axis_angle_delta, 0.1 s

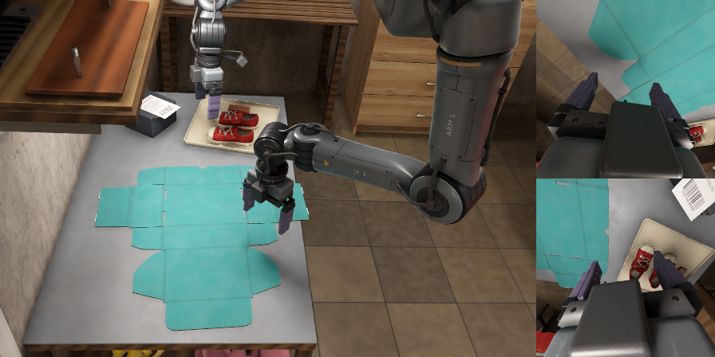R 389 -332 171, 5 5 -100, 36 -93 -2, 94. L 240 41 121, 0 0 -100, 73 -68 0, 94. Base. Camera 345 875 964, -9 -75 -66, -100 5 8

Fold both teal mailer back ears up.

right position: 1.5 5.0 -2.4; rotation: -0.06 0.06 1.00 8.0
left position: 0.0 0.0 0.0; rotation: -0.90 0.41 -0.12 0.1
